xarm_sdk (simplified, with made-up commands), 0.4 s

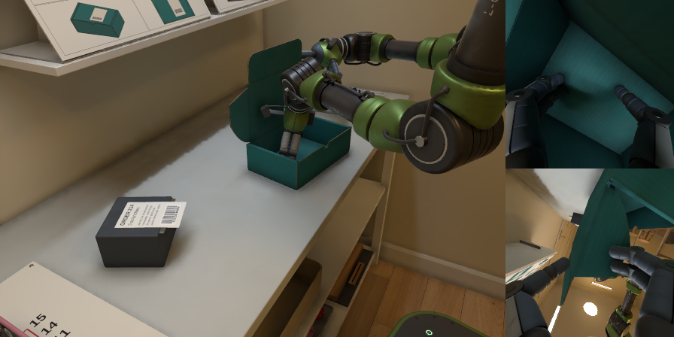R 582 -92 955, -12 94 -32, -86 -26 -43, 53, tips 0 -35 133, 12 34 133, -12 36 133. L 531 58 801, 14 11 -98, 53 -85 -2, 72, tips 0 45 145, 12 -44 147, -12 -44 146. Base. Camera -5 747 1289, 59 -62 -51, -74 -67 -4
right.set_servo_cartesian([582.3, -92.3, 954.7, -126.2, 57.6, -24.5])
right.set_gripper_position(358)
right.move_thumb(0.0, -35.4, 132.6)
right.move_index(11.5, 33.6, 133.2)
right.move_middle(-11.5, 35.9, 133.1)
left.set_servo_cartesian([531.4, 57.9, 800.7, -178.6, -10.2, 31.5])
left.set_gripper_position(487)
left.move_thumb(0.0, 45.2, 145.5)
left.move_index(11.5, -43.9, 146.8)
left.move_middle(-11.5, -44.3, 146.3)
base.move(0.0, 0.0, 0.0)

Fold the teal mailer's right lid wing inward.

right.set_servo_cartesian([579.4, -78.9, 947.7, -150.0, 60.2, -30.4])
right.set_gripper_position(318)
right.move_thumb(0.0, -31.4, 129.6)
right.move_index(11.5, 30.6, 131.2)
right.move_middle(-11.5, 29.6, 131.0)
left.set_servo_cartesian([529.7, 58.2, 789.8, -178.3, -10.1, 31.5])
left.set_gripper_position(496)
left.move_thumb(0.0, 49.1, 145.8)
left.move_index(11.5, -44.3, 146.8)
left.move_middle(-11.5, -39.3, 148.3)
